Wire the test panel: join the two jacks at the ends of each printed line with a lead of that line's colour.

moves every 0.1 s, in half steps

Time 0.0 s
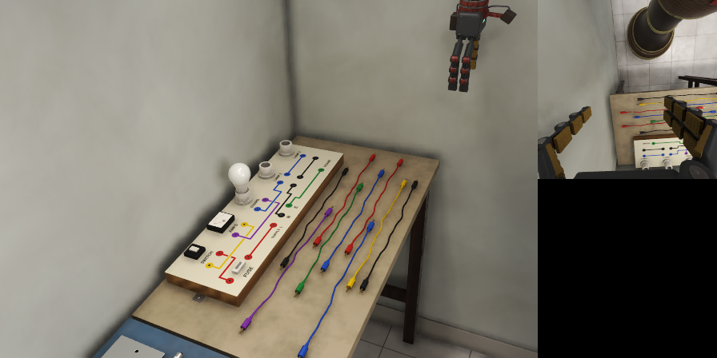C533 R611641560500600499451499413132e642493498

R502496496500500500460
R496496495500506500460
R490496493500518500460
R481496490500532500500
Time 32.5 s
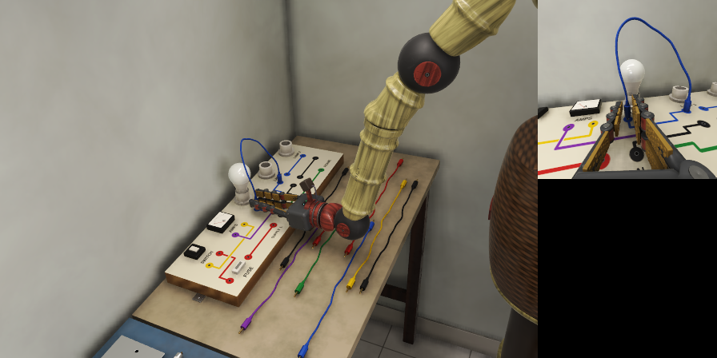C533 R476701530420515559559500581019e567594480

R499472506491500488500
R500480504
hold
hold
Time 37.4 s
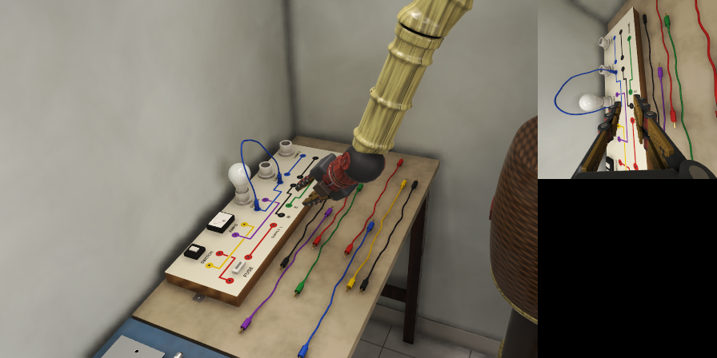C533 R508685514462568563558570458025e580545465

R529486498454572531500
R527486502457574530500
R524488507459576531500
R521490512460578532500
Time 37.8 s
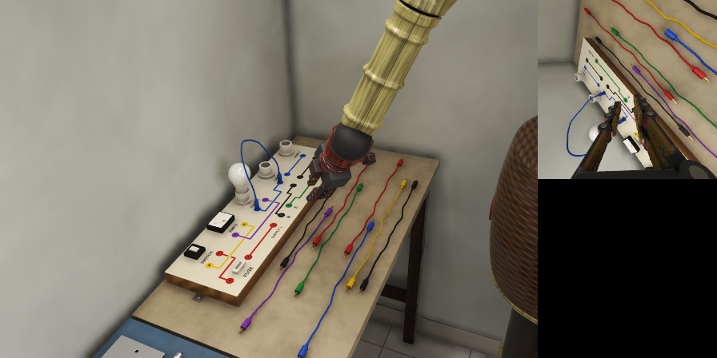C533 R513683514477580556511559420025e581538467

R521496515464580530500
R518496517467580529500
R516500521469582528500
R512500523470584527500
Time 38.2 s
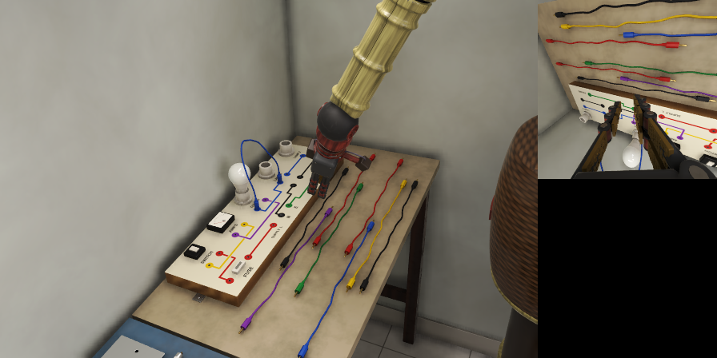C533 R516684518490588546453536420025e580535472

R513502526473584526500
R512504528474584524500
R513508529476586521500
R511510529477588519500
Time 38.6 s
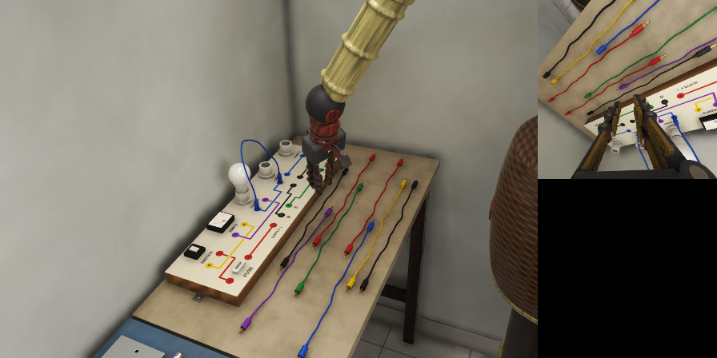C533 R518685523499594533410514459025e578535480

R512516528477588519500
R512522528478588517500
R514534527478590515500
R512544528480586514500
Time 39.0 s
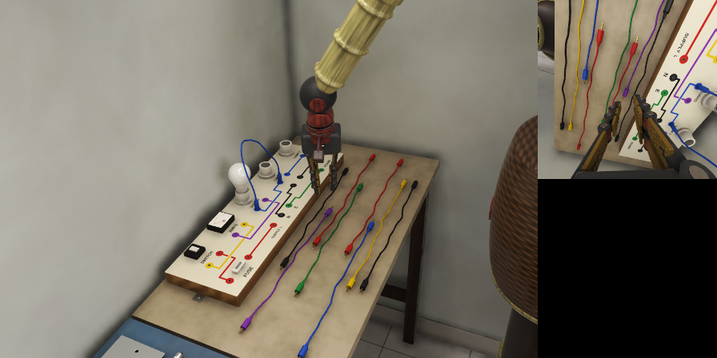C533 R519692528505599516402502519025e575539489

R510564522485570510500e471554550
R506574513492552507500e466562543
R504568505496530502500
R504548500499514502500
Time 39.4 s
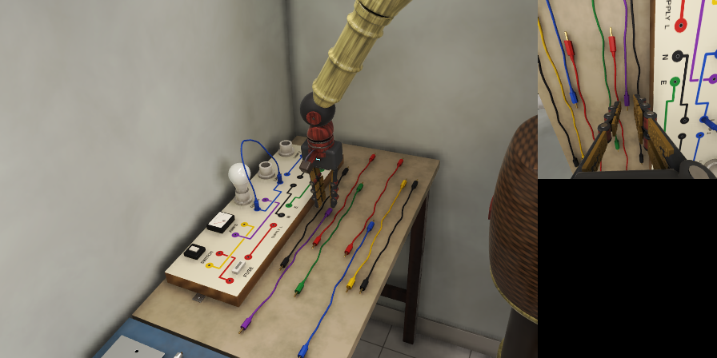C533 R520706531506599509413501550025e570550497

R501518498
hold
R503496499
hold
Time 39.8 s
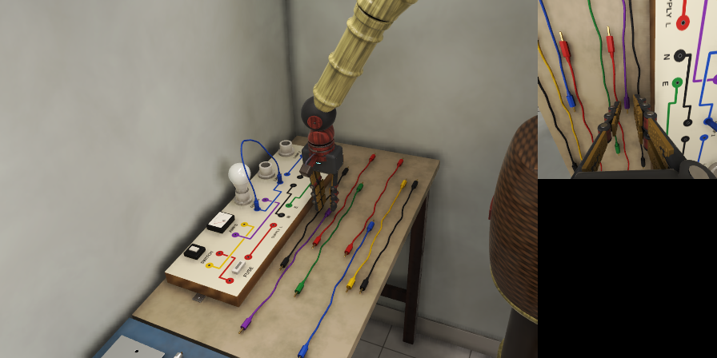C533 R520707531505599509414500551025e570552497

hold
R502504501500498500500
R504512500498496499500
R507520500
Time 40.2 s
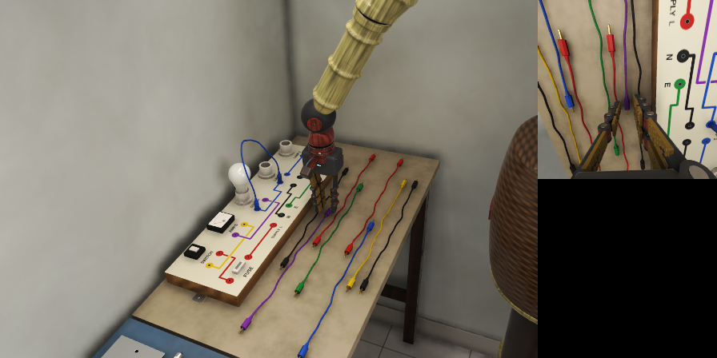C533 R520710531506599509413501549025e569553498

R504522500
R503518499
R502510501
R503504499
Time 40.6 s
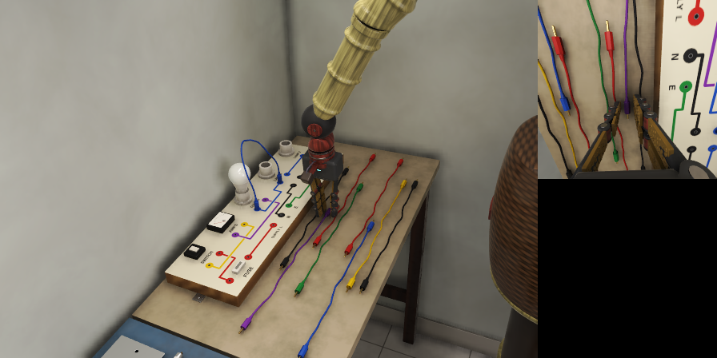C533 R520713531506599508413501549025e568556498

R503502499500500500475
hold
hold
R504502500
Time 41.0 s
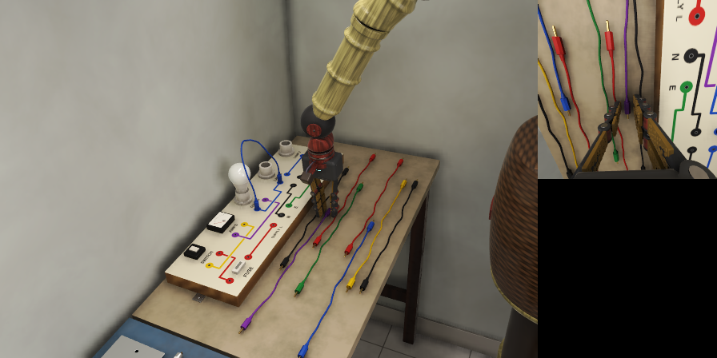C533 R520713531507599508413502549023e568556498

R504502500501500503500
hold
hold
hold
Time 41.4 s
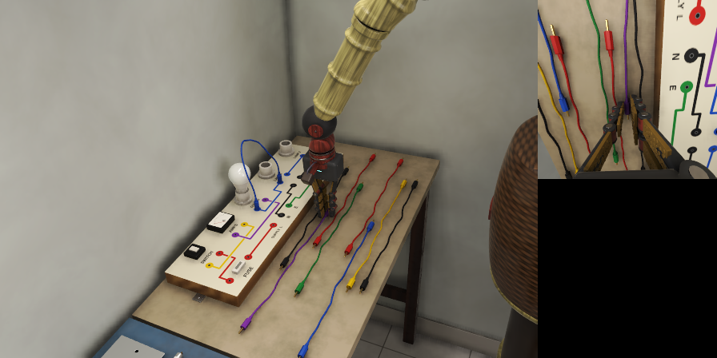C533 R520713531505599509413500549012e568556498

R503498499
hold
hold
hold
R502474501
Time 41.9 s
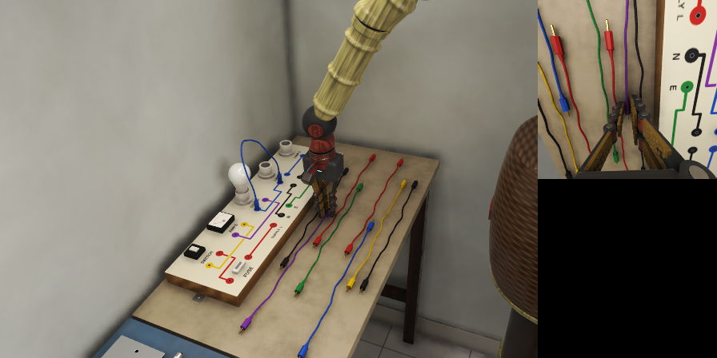C533 R521713531506599509413501549012e568556498

R502448501496504502500
R500424504484518512500
R504420505473534519500
R505430507465542528500
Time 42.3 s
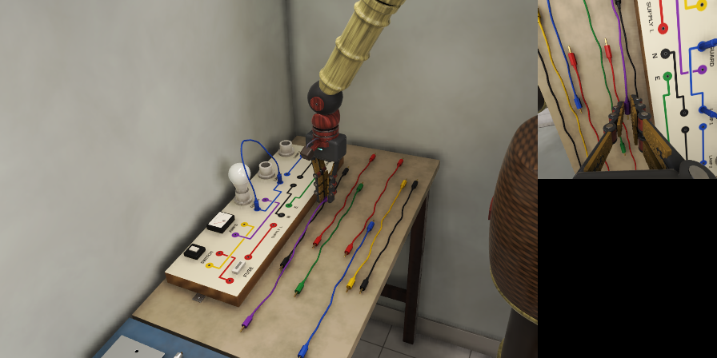C533 R520699531497600497421500562012e574546501

R504446505463546532500
R502462504465546535500
R501468503468546539500
R501474503473546542500
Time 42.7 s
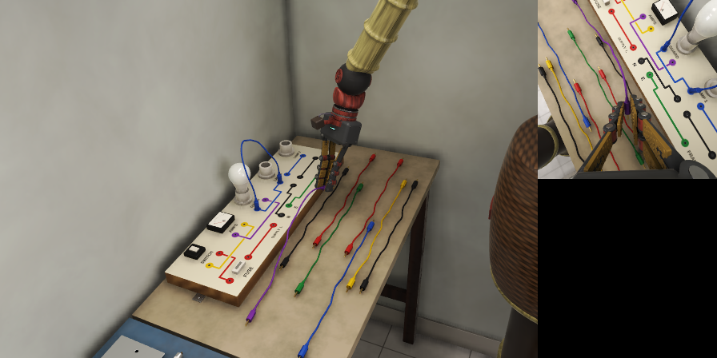C533 R520692532469593479445500584012e586542506

R501478503476546546500
R497484501479546548500
R496490500482544550500
R493496500486542552500
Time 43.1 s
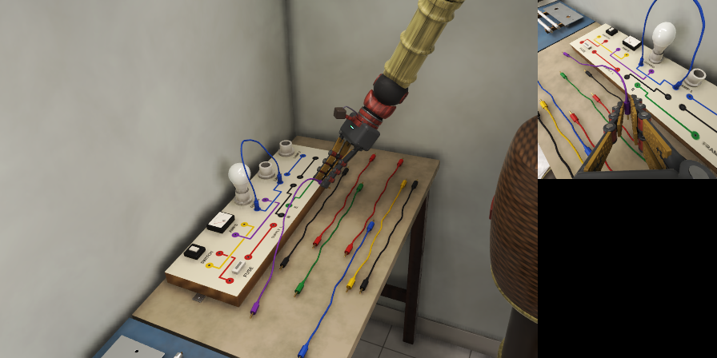C533 R519690532435574482473500596012e601548504

R489502503489542554500
R482508503493542556500e489560523
R475512506496542555500
R462514510501540554500
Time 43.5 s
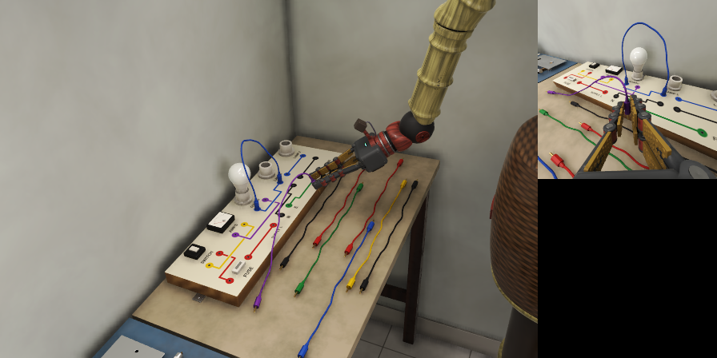C533 R515692533410544501501501600012e601560506

R449514512505538551500
R424512516507532543500
R399512522507524536500
R388508525505516526500
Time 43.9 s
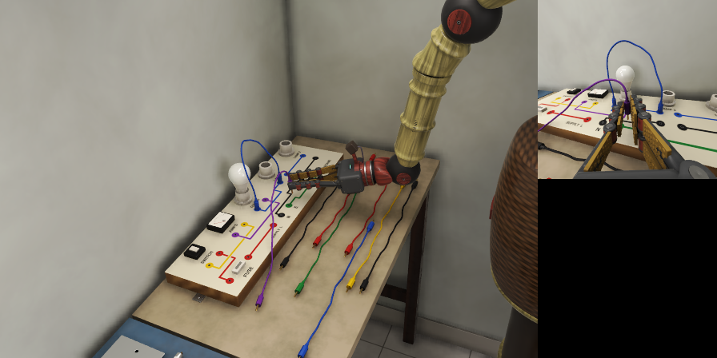C533 R497695537404517520520500598012e591581503

R399510522504510516500
R425508517504506509500e433542512
R452510511501502505500
R476506505
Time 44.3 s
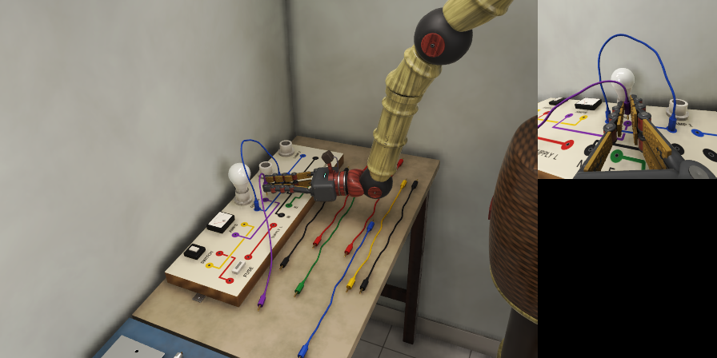C533 R483698541403511524524500597012e579591504

R492500502
hold
hold
hold
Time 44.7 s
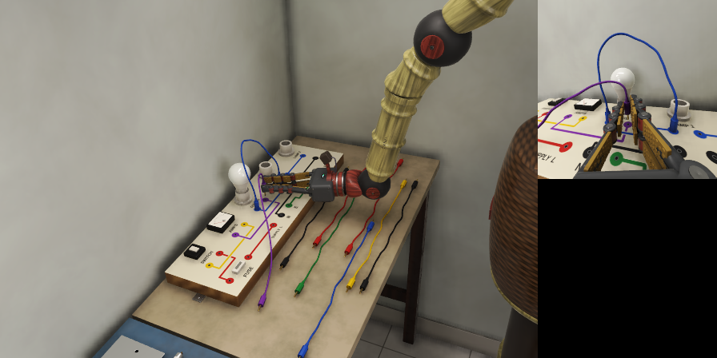C533 R482698540403511524524500597012e579592504

hold
R503504499499502502500
R503510499
R504514498
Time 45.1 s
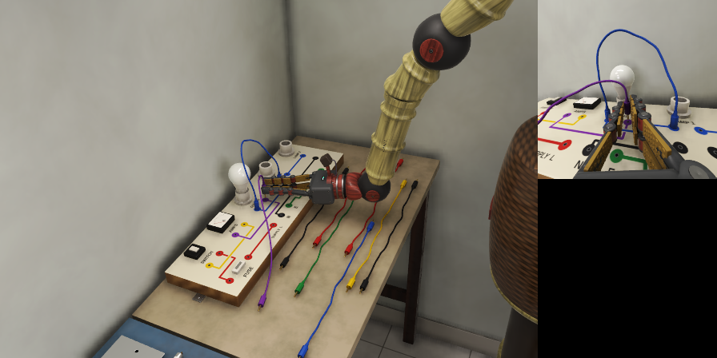C533 R482700540404510524525501597012e579593504

R501510498
R501508498
R503504499
R500500500
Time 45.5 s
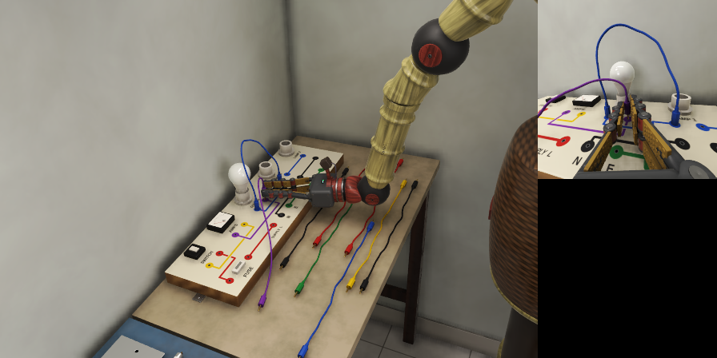C533 R482702540404510524525501597012e578596504

hold
R503500499
R505500499
R504504500
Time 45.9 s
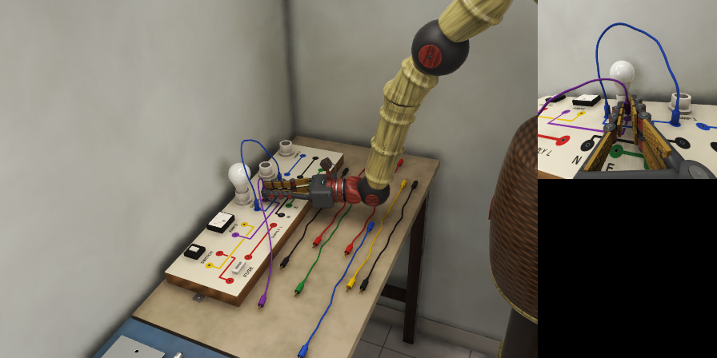C533 R482702540403510524525501597012e578596504

R503510499
hold
R503506499
hold
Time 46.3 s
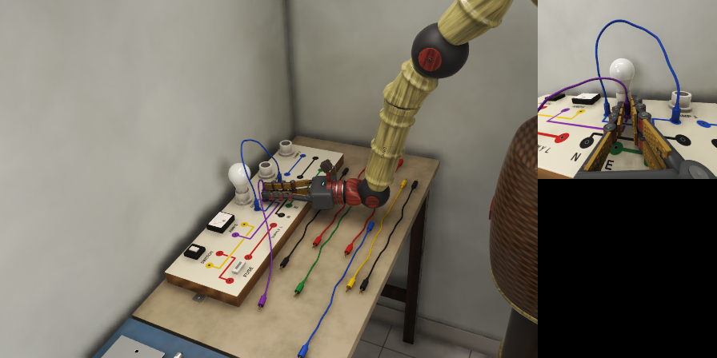C533 R482703540403510524525501597012e578598504

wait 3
R502498501500500500510
R502498501500500500507
hold
hold
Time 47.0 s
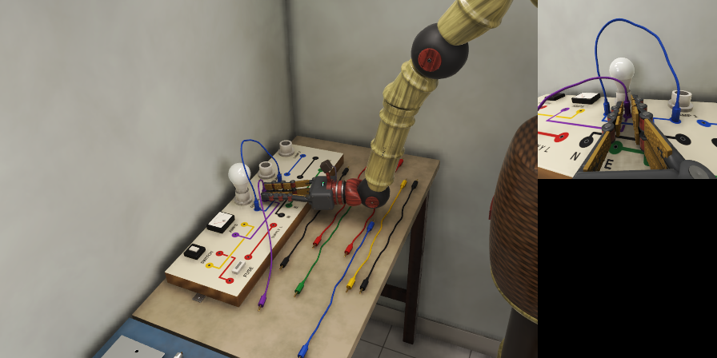C533 R482704541403510524524501597019e578598504

hold
hold
R503494499498500499500
R498484499499500495500
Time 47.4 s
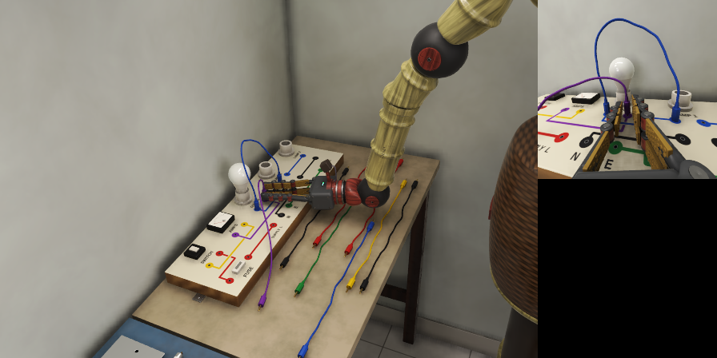C533 R482704541404511524525501597019e578598504

R495476501498500487500
R494468503497500485500
R496472502497500485500
R499482502
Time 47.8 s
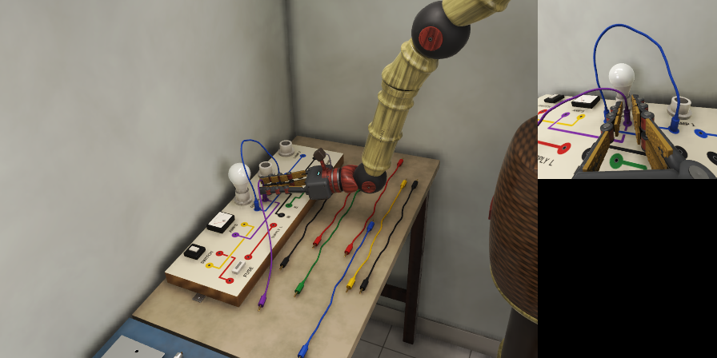C533 R481698541405520524525500597019e578587504

R500492500
hold
R500496500500500500488
hold
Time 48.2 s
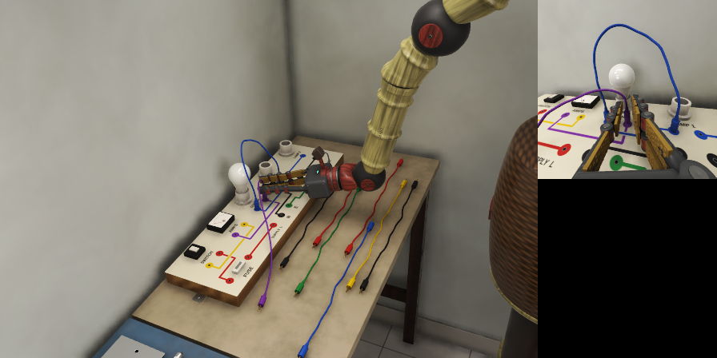C533 R480698541405521524525500597019e578586503

hold
hold
hold
hold
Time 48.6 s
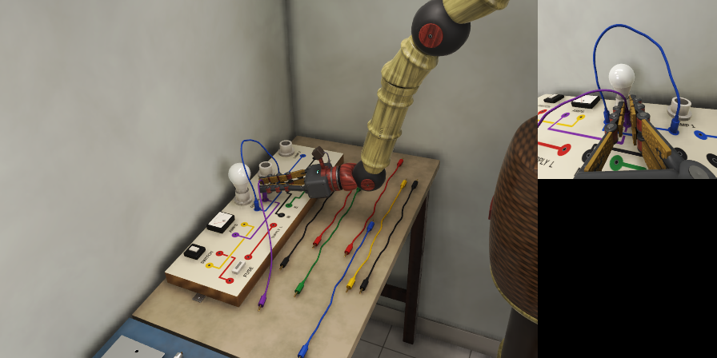C533 R481698541405521524525500597009e578586503

R503498499
R505504499
R506514497
R507526495
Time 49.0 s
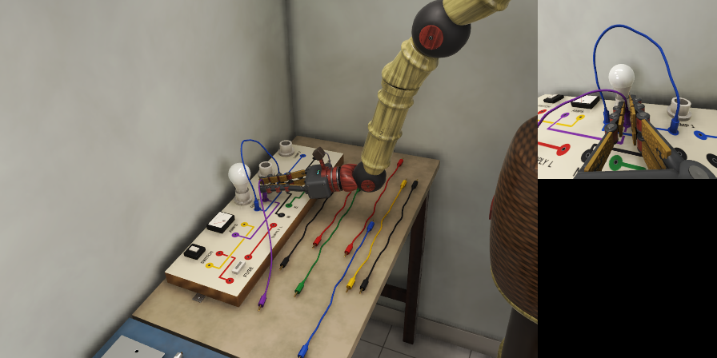C533 R481699541405519524525500597009e577587504

R510536494
R511542493
R513548494
R513542494
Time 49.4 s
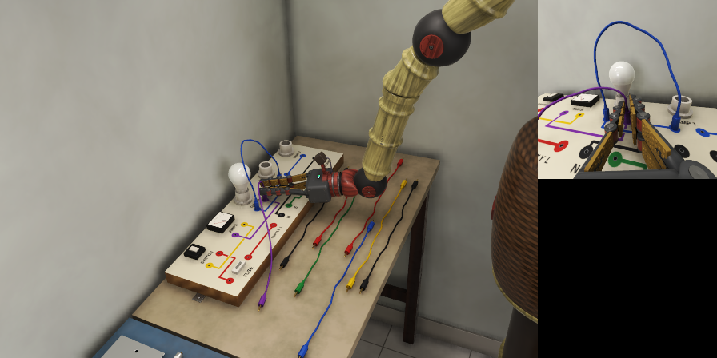C533 R481701541404516524524499597009e577592504

hold
hold
R507518495
R503502499494500490511
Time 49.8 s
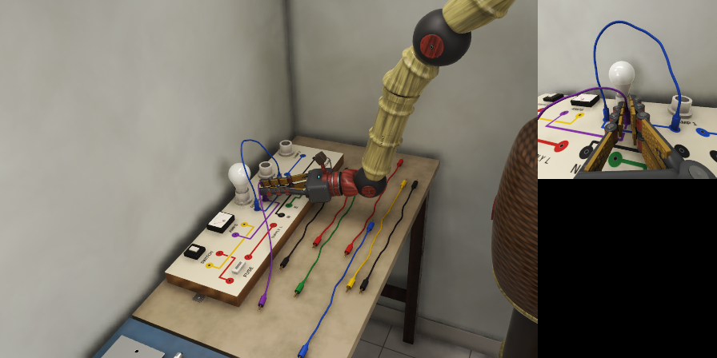C533 R481700541405518524525500597009e577591504

R503498499496500491500
hold
hold
hold
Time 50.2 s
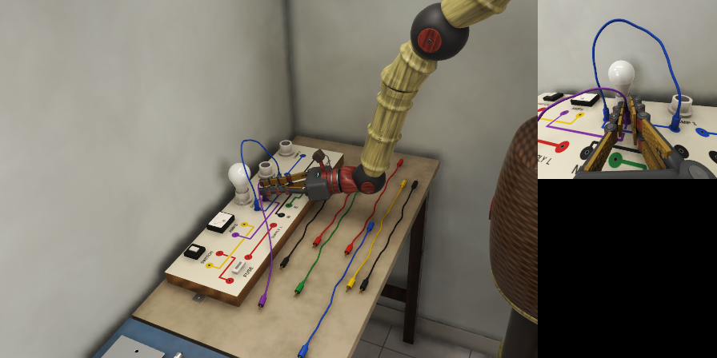C533 R481700541405520524524500597012e577588504

R503498499
hold
hold
hold
hold
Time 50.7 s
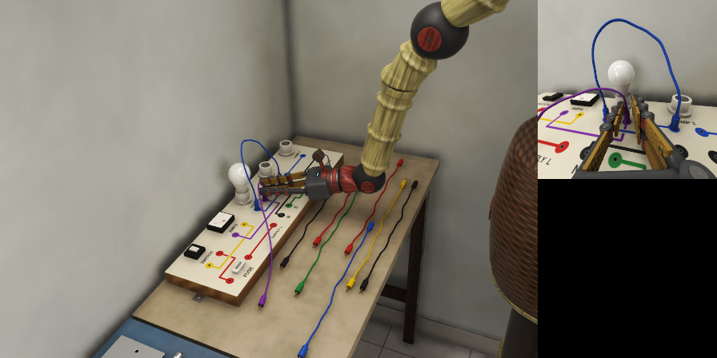C533 R481700541405521524525500597020e577588504

R524494491501500498505
R548488482506496494500
R569476469522484483500
R573466462539472469500
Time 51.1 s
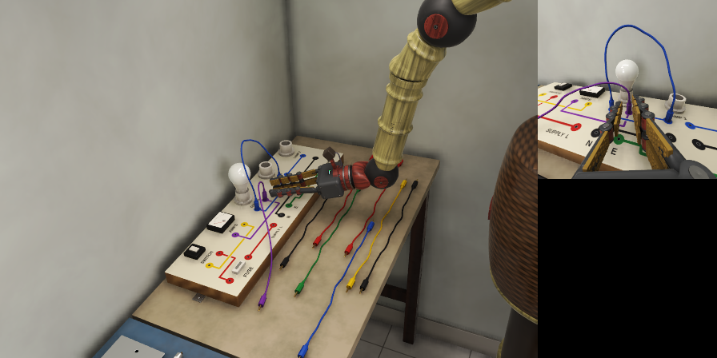C533 R490698537406526520518489598021e581582504

R567464456548462461500
R557466454552456459500
R547468456554450462500
R541468457555448465500
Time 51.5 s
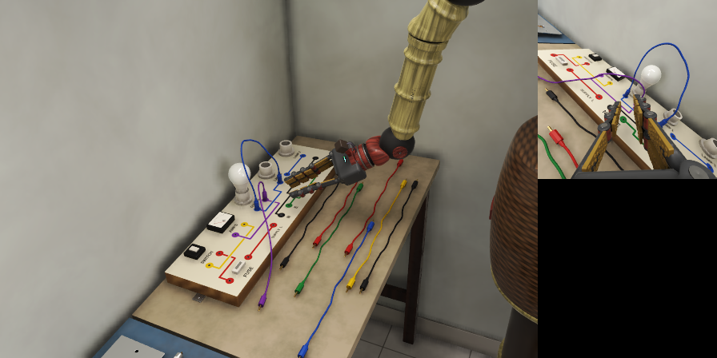C533 R501692528411546505481454587025e588562503

R539470458554444467500
R534470457555442469500
R526474455556438472500
R519478451554434476500
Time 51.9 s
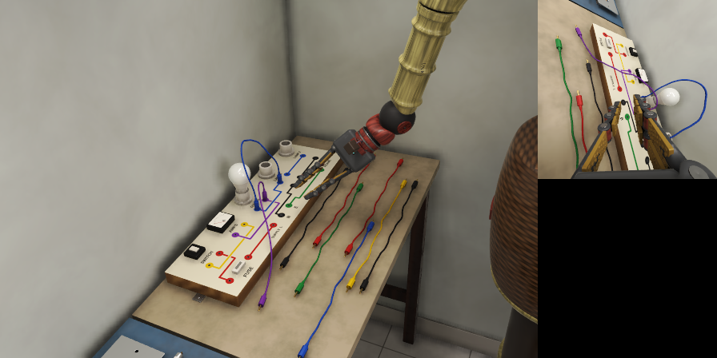C533 R508687519423563493442435549025e593548499

R511480449553430477500
R505484447551428481500
R498486448551424484500
R493488445549422487500
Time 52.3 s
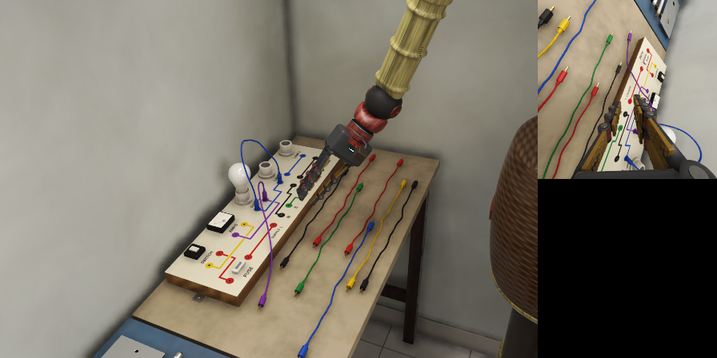C533 R508684508438576483424436489025e592539494

R487488444545420489500
R481492441544418491500
R476496438542416492500
R473498436540414495500
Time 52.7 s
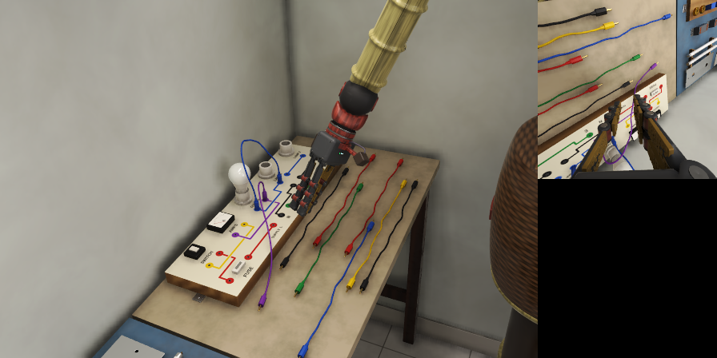C533 R504684496455586476445452432025e586534489

R467498437537414496500
R464500435536412498500
R460502433533410499500
R461506431531410499500
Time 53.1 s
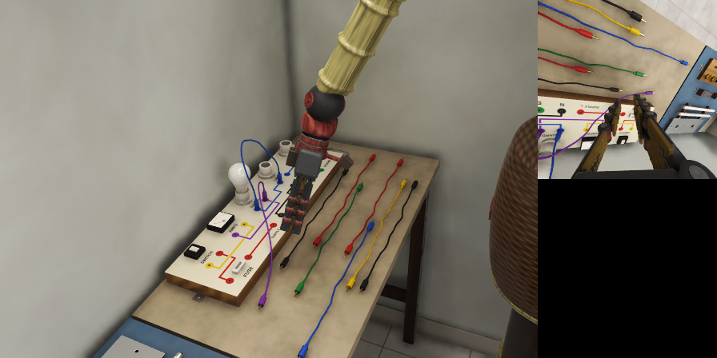C533 R496685482471593475498474404025e574533482

R460508433530408501500
R459510432528408500500
R458514434528408500500
R458520434526406499500
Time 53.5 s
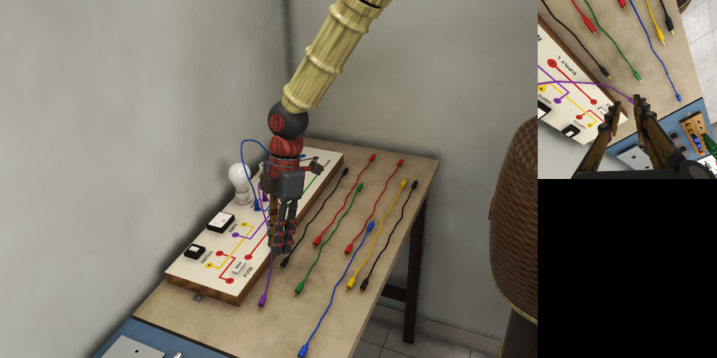C533 R487688468487597481559492419025e563537473

R459532435523406500500
R459546439522410499500
R468564456516428500500
R477574475509448501500
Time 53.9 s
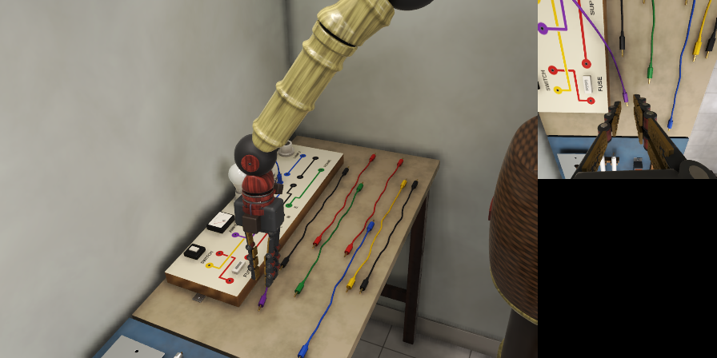C533 R480699457497599489593499464025e553549463

R491564492503472502500
R496542500501488503500
R501518503
hold
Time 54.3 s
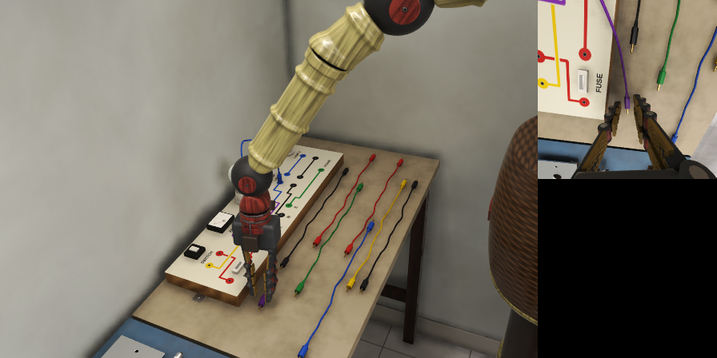C533 R478708457498599490596499473025e549558462

hold
hold
hold
R502500501
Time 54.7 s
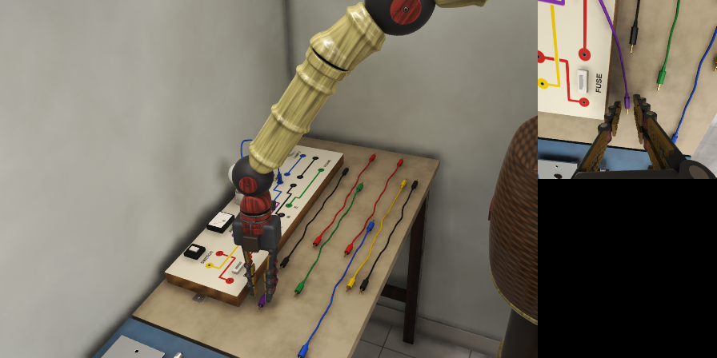C533 R478708457497599490596500473025e549558462

R502504501
R503506499
R503508499
R503508499
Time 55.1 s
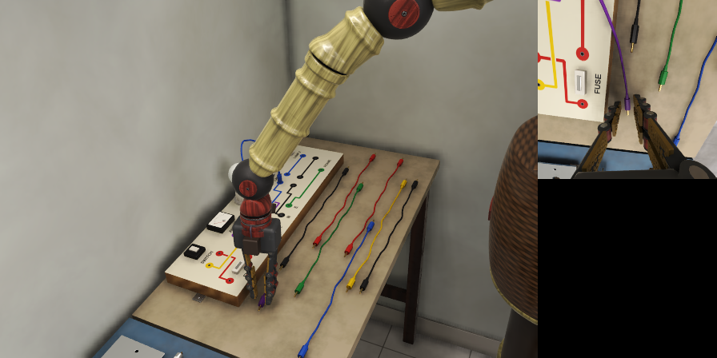C533 R478710457498599490596500473025e548560462

R502508501
R502508501
R502508501
R504508500
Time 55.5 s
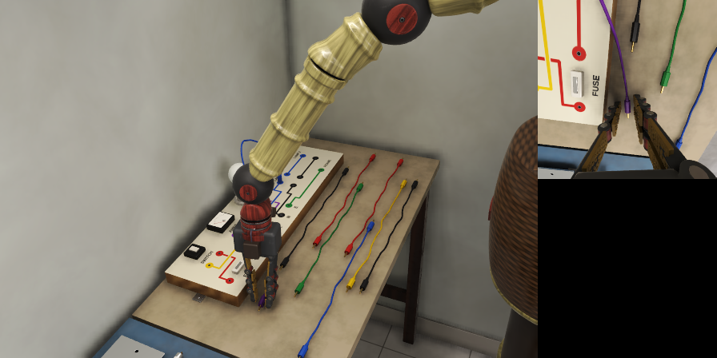C533 R478713457498599490596499472025e548562462

R502508501
R504508500
R504496500
hold
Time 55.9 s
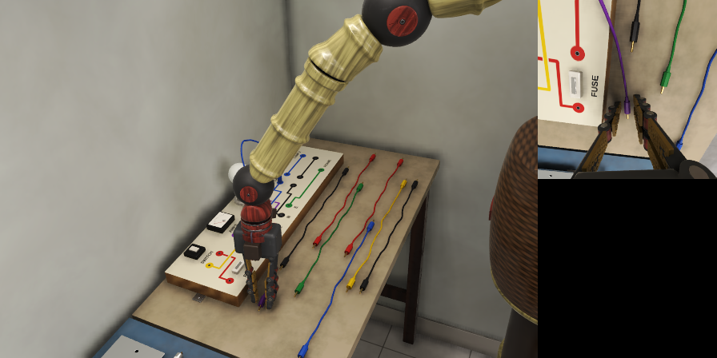C533 R478713457498599490596499473025e547563462

R502496501
hold
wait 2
R502496501500500500475
hold
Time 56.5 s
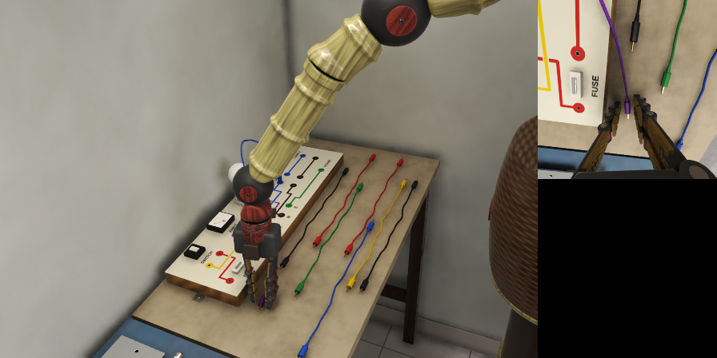C533 R478713457498599490596499472025e547563462

hold
hold
hold
hold
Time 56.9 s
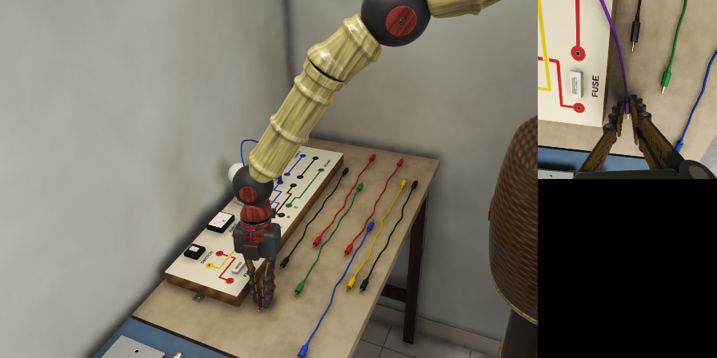C533 R478713457498599490596499472013e547563462

hold
hold
hold
hold
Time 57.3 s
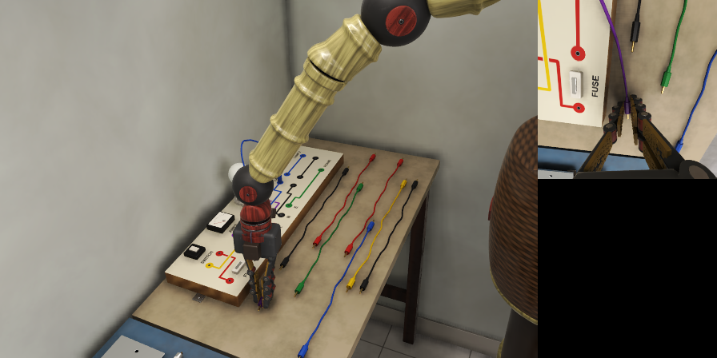C533 R478713457498599490596499472012e547563462

hold
hold
R504474500502500501500
R505450503504496500500
R511426513515484497500
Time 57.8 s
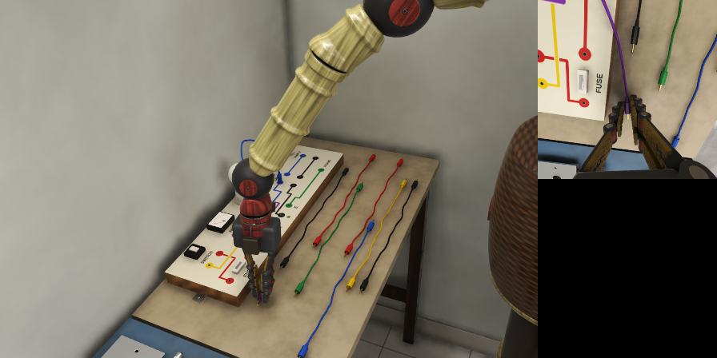C533 R478707457498600492597500474012e549559461

R521424524527470493500
R524434530538460494500
R527450532542456495500
R531464534545456498500
